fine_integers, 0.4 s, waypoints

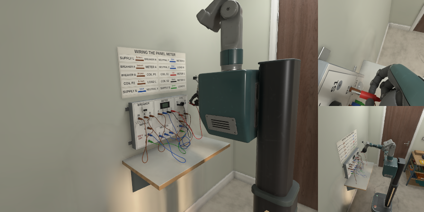R 552 -394 279, 50 51 -70, 2 -81 -58, 1, tips 19 35 106, 21 56 107, 6 45 62, -10 43 56, -22 42 51. Base. Camera -235 580 474, 76 -63 -15, -64 -76 -6
55217,-39438,27852,-24445,1825,-6567,120,1855,3471,10601,2082,5642,10736,609,4540,6232,-1007,4307,5601,-2165,4161,5090,0,0,0

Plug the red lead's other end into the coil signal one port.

56533,-39655,27818,-24286,2645,-7207,0,2037,4567,10015,2092,4664,10191,611,4571,6205,-1074,4284,5531,-2173,4204,5051,4,-4,-1
